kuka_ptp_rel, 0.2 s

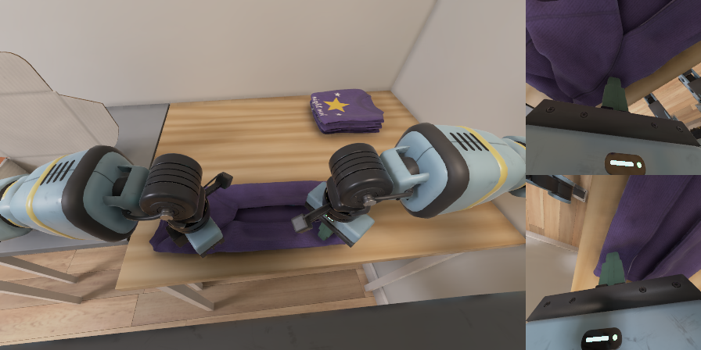R joints 111 44 -94 131 -102 87 -38, 370 -159 21, 0 0 -100, 82 58 -1, 0. L joints 102 33 -84 126 -106 96 37, 376 100 20, 1 0 -100, -81 -58 -1, 0. Torso joints 366. Base. Head -5 52. Camera 204 -7 460, 61 -5 -79, -9 -100 0

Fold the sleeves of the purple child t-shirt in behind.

R: PTP_REL {A1 1.50, A2 -0.51, A3 1.49, A4 0.34, A5 2.48, A6 1.30, A7 0.58}
L: PTP_REL {A1 1.36, A2 0.55, A3 1.52, A4 0.65, A5 2.31, A6 1.14, A7 -0.04}
